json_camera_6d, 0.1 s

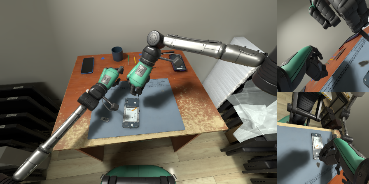R 7 -2 518, -4 52 86, -61 67 -43, 0, tips 13 38 125, 21 48 122, 4 54 123, -9 33 67, -19 34 62. L -93 -85 608, 26 -20 94, -38 88 29, 10, tips 17 -29 107, 18 -65 108, 6 -43 74, -10 -40 66, -21 -40 60. Base. Head 0 44. Camera 1258, 0 -60 -80
{"right": {"position": [0.007, -0.002, 0.518], "rotation": [0.794, 0.536, -0.288, -0.607, 0.669, -0.429], "gripper": 0.000, "thumb": [0.013, 0.038, 0.125], "index": [0.021, 0.048, 0.122], "middle": [0.004, 0.054, 0.123], "ring": [-0.009, 0.033, 0.067], "little": [-0.019, 0.034, 0.062]}, "left": {"position": [-0.093, -0.085, 0.608], "rotation": [0.886, 0.439, -0.152, -0.384, 0.876, 0.292], "gripper": 0.010, "thumb": [0.017, -0.029, 0.107], "index": [0.018, -0.065, 0.108], "middle": [0.006, -0.043, 0.074], "ring": [-0.010, -0.040, 0.066], "little": [-0.021, -0.040, 0.060]}, "base": [0.000, 0.000, 0.000], "head": [0.003, 0.766]}

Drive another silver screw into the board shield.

{"right": {"position": [0.006, -0.001, 0.519], "rotation": [0.704, 0.618, -0.349, -0.710, 0.597, -0.375], "gripper": 0.000, "thumb": [0.011, 0.046, 0.122], "index": [0.020, 0.047, 0.122], "middle": [0.005, 0.049, 0.120], "ring": [-0.009, 0.033, 0.067], "little": [-0.018, 0.034, 0.063]}, "left": {"position": [-0.093, -0.085, 0.608], "rotation": [0.886, 0.439, -0.152, -0.384, 0.876, 0.292], "gripper": 0.010, "thumb": [0.017, -0.028, 0.107], "index": [0.018, -0.065, 0.108], "middle": [0.006, -0.043, 0.074], "ring": [-0.010, -0.040, 0.065], "little": [-0.021, -0.040, 0.060]}, "base": [0.000, 0.000, 0.000], "head": [0.004, 0.766]}
